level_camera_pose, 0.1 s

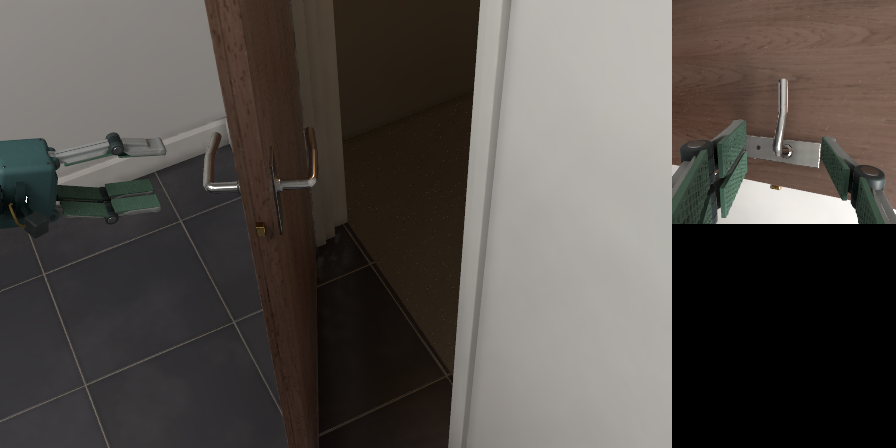R -328 975 966, 86 32 39, 31 -95 10, 82. Camera 2034, -4 75 66, 100 5 0
R418744491586532539531405510082

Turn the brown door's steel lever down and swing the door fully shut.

R418744492587531539530405510053
